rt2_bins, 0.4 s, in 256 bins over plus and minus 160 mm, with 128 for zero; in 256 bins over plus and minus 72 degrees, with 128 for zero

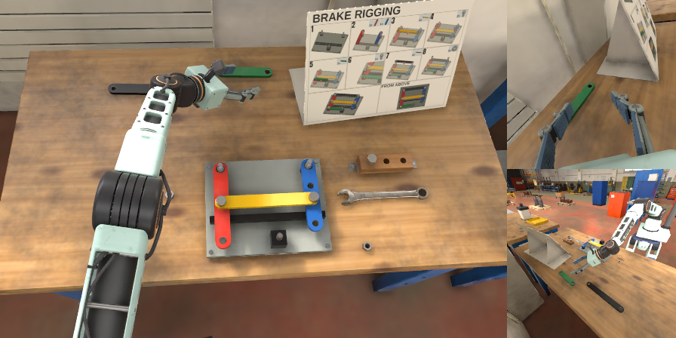R 770 -394 912, 41 -71 -56, -87 -50 0, 86. Base. Camera 132 -231 1812, 38 -14 -91, -23 -97 5

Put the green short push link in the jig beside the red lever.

0 128 128 128 128 128 128 96 132 127 128
